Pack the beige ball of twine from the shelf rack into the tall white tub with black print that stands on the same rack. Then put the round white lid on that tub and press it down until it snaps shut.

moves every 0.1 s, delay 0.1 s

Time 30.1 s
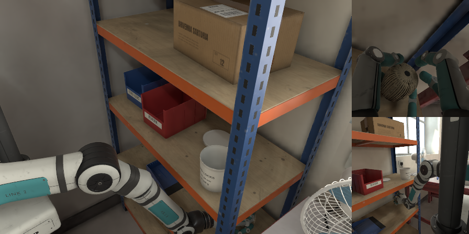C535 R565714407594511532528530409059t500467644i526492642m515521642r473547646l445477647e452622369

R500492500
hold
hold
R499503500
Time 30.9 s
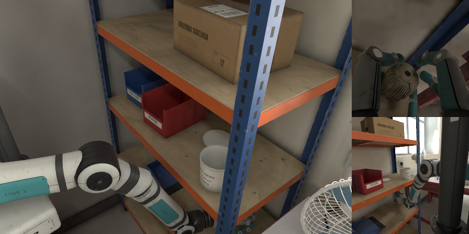C535 R565714407594511532528530409060t500467644i527492643m516522643r474547646l447476647e452623369

R499506500t500492502i512496503m508511503r499488500l511508500
Rt500492501i510497501m507509501r497489499l509509499
Rt500494500i507498500m504506500r496489499l508510499
R500499500r496488499l508512498
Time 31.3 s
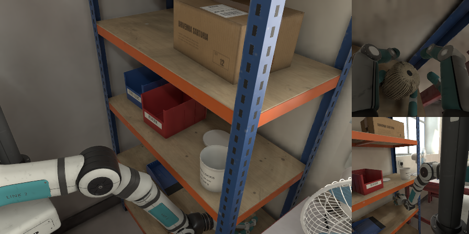C535 R565718407594511532528530409079t500455647i542486647m526536646r475547647l451475647e452626369

Ri503499500r496486499l507513498
Rt500497500i504499500m502503500r495487498l505513498
R499498499t500497500r497487498l505514498
Rt500495500i505498500m503504500r496489498l502514498
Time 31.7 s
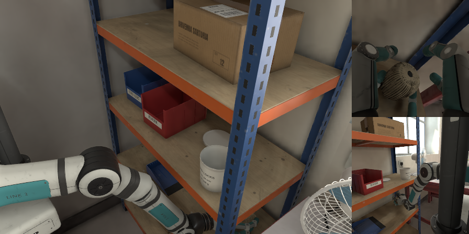C535 R565718407594511532528530409086t500451647i547485646m529540646r472548647l451476647e452626369

R499498500r496487498l503515498
Rr496486499l503515499
Rr497484499l505516499
Rm501501500r497483499l506517499
